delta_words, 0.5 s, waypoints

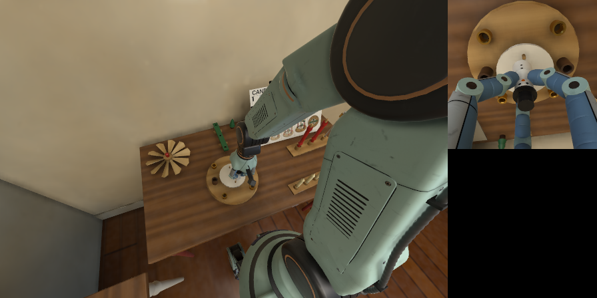R 61 589 302, -7 100 3, -95 -7 30, 14, tips 0 -13 146, 14 7 146, -13 8 146. Base. Camera 725, 0 81 58, 100 0 0

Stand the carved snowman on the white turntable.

R left 3 near 2 ccw 1 close 14t500508496i486492492m516493491 B500500500
